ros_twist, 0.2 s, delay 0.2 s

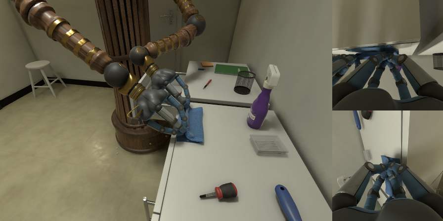R 867 -230 840, 66 47 -59, -75 33 -58, 0, tips 0 -11 178, 10 -2 181, 0 6 181, -12 3 177. L 756 -125 841, 74 32 -59, -67 48 -57, 0, tips 0 8 180, 9 -1 182, -1 -12 180, -12 -5 178. Camera 1188 -504 1223, -67 45 -59, 56 83 -1

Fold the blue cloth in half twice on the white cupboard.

right_twist: {linear: {x: 0.017, y: 0.020, z: 0.013}, angular: {x: 0.00, y: 0.00, z: 0.00}}
right_gripper: {position: 0.000}
right_thumb: {thumb_x: 0.000, thumb_y: 0.000, thumb_z: 0.000}
right_index: {index_x: 0.000, index_y: 0.000, index_z: 0.000}
right_middle: {middle_x: 0.000, middle_y: 0.000, middle_z: 0.000}
right_ring: {ring_x: 0.000, ring_y: 0.000, ring_z: 0.000}
left_twist: {linear: {x: 0.015, y: 0.016, z: 0.012}, angular: {x: 0.00, y: 0.00, z: 0.00}}
left_gripper: {position: 0.000}
left_thumb: {thumb_x: 0.000, thumb_y: 0.000, thumb_z: 0.000}
left_index: {index_x: 0.000, index_y: 0.000, index_z: 0.000}
left_middle: {middle_x: 0.000, middle_y: 0.000, middle_z: 0.000}
left_ring: {ring_x: 0.000, ring_y: 0.000, ring_z: 0.000}
